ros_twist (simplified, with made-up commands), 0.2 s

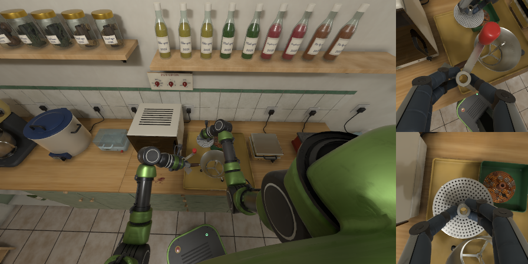R 611 -291 1043, 39 -9 -92, -23 -97 0, 11, tips 0 -14 145, 12 13 146, -12 15 146. L 461 -95 1131, 34 -40 -85, -76 -65 0, 11, tips 0 16 146, 12 -11 145, -12 -13 146. Base. Camera 104 -30 1824, 58 -24 -78, -38 -92 0

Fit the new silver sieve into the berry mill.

right_twist: {linear: {x: -0.206, y: 0.010, z: 0.088}, angular: {x: 0.05, y: 0.08, z: -0.21}}
right_gripper: {position: 0.000}
right_thumb: {thumb_x: 0.000, thumb_y: 0.000, thumb_z: 0.000}
right_index: {index_x: 0.000, index_y: 0.000, index_z: 0.000}
right_middle: {middle_x: 0.000, middle_y: 0.000, middle_z: 0.000}
left_twist: {linear: {x: 0.000, y: 0.000, z: 0.000}, angular: {x: 0.00, y: 0.00, z: 0.00}}
left_gripper: {position: 0.000}
left_thumb: {thumb_x: 0.000, thumb_y: 0.000, thumb_z: 0.000}
left_index: {index_x: 0.000, index_y: 0.000, index_z: 0.000}
left_middle: {middle_x: 0.000, middle_y: 0.000, middle_z: 0.000}
cmd_vel: {linear: {x: 0.000, y: 0.000}, angular: {z: 0.00}}
